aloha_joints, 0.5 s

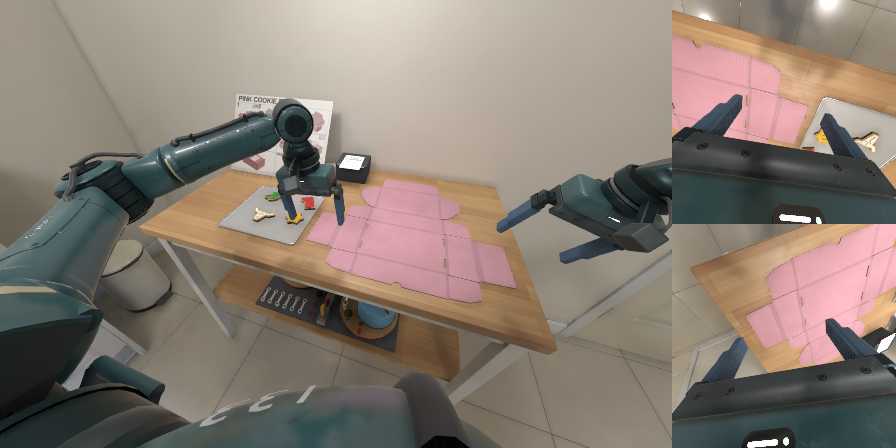R joints 86 57 -71 106 92 -84 53, 492 -218 170, 25 28 -93, 4 95 30, 110. L joints 83 47 -71 100 90 -97 53, 479 200 130, 5 -12 -99, 0 99 -12, 110. Torso joints 310. Base. Head 19 40. Camera 110 27 447, 73 24 -64, 32 -95 0
[1.446, 0.822, -1.242, 1.753, 1.562, -1.691, 0.924, 1.00, 1.503, 0.997, -1.232, 1.844, 1.612, -1.466, 0.925, 1.00, 0.310, 0.000, 0.000, 0.000, 0.324, 0.700]

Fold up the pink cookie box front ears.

[1.448, 0.821, -1.241, 1.752, 1.563, -1.692, 0.924, 1.00, 1.455, 0.889, -1.239, 1.755, 1.570, -1.663, 0.861, 1.00, 0.309, 0.000, 0.000, 0.000, 0.323, 0.700]
